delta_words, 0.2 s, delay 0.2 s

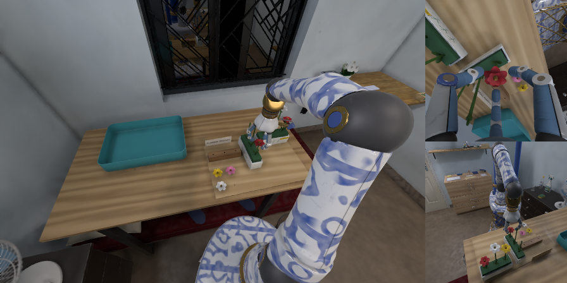R 210 539 480, -1 100 0, -74 -1 -67, 51, tips 0 -34 146, 29 17 147, -29 17 146. Base. Camera 717, 0 75 66, 100 0 0

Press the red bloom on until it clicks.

R left 1 up 16 near 1 open 1t500500500i500499500m501499500 B500500500
